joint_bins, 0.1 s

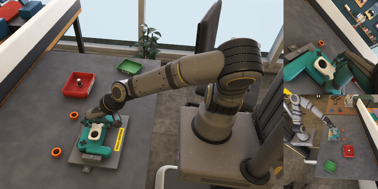R joints 96 -29 102 126 65 19 -40, 473 86 941, 0 0 -100, 100 -1 0, 23, tips 13 15 90, 14 63 91, 6 38 54. Torso joints 546. Base. Camera 263 524 1560, 8 -71 -70, -99 -13 1

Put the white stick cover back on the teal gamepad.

132 129 133 128 131 125 124 25 128 128 128 128 128 128 128 128 128 128 128 128 128
